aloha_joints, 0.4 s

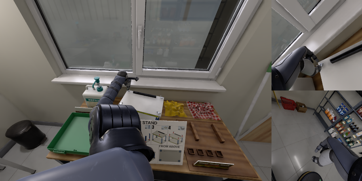R joints 88 9 -101 71 70 -110 142, 588 -104 307, 0 -1 -100, 13 -99 1, 7, tips 15 31 125, 16 62 125, 6 44 75, -9 41 66, -21 39 59. L joints -21 43 61 81 32 -69 10, 240 793 233, -2 2 -100, -49 -87 -1, 7, tips 15 -31 124, 15 -62 126, 7 -44 74, -10 -40 66, -21 -39 59. Torso joints 834. Base. Head 72 39. Camera 78 82 796, 24 74 -63, 95 -31 0
[-0.369, 0.756, 1.071, 1.407, 0.566, -1.208, 0.173, 0.07, 0.015, -0.031, 0.124, 0.015, -0.062, 0.126, 0.007, -0.044, 0.074, -0.010, -0.040, 0.066, -0.021, -0.039, 0.059, 1.539, 0.165, -1.758, 1.244, 1.219, -1.914, 2.487, 0.07, 0.015, 0.031, 0.125, 0.016, 0.062, 0.125, 0.006, 0.044, 0.075, -0.009, 0.041, 0.066, -0.021, 0.039, 0.059, 0.834, 0.000, 0.000, 0.000, 1.257, 0.681]

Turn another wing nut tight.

[-0.063, 0.715, 0.930, 1.394, -0.059, -1.551, 1.076, 0.07, 0.015, -0.031, 0.124, 0.015, -0.063, 0.125, 0.007, -0.043, 0.074, -0.010, -0.040, 0.066, -0.021, -0.040, 0.059, 1.539, 0.165, -1.758, 1.243, 1.220, -1.914, 2.487, 0.07, 0.015, 0.031, 0.124, 0.016, 0.062, 0.125, 0.006, 0.044, 0.075, -0.009, 0.041, 0.065, -0.021, 0.039, 0.059, 0.834, 0.000, 0.000, 0.001, 1.255, 0.681]
